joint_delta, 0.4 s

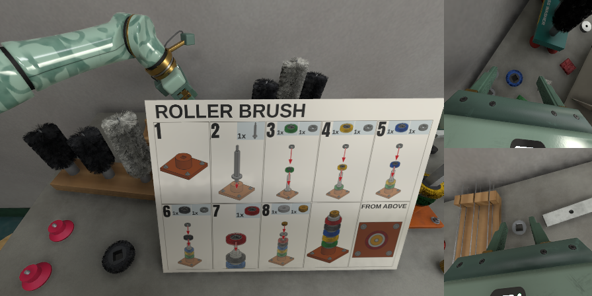R joints 97 69 -88 62 -96 50 -23, 673 -583 39, 64 0 -77, 0 -100 -1, 46. L joints 111 23 -95 64 -88 72 -54, 696 70 106, 19 -50 -85, -94 -35 -1, 84. Torso joints 183. Base. Head 0 46. Camera 220 0 415, 70 0 -72, 0 -100 0

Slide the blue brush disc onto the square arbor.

R471494504492516470500500 E499500
